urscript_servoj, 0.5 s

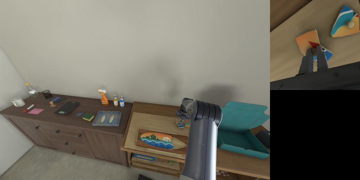R joints 13 60 55 0 66 2, 640 -130 59, 0 0 -100, -26 -97 0, 11. Torso joints 534. Base. Camera 30 170 732, 84 16 -52, 19 -98 0
servoj([0.2215, 1.0403, 0.9545, 0.0015, 1.1446, 0.0412])
rq_move(231)
set_torso([0.534])
set_base([0.000, 0.000, 0.0000])

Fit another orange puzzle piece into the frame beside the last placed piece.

servoj([0.1978, 0.8186, 1.3148, 0.0005, 1.0058, 0.1062])
rq_move(255)
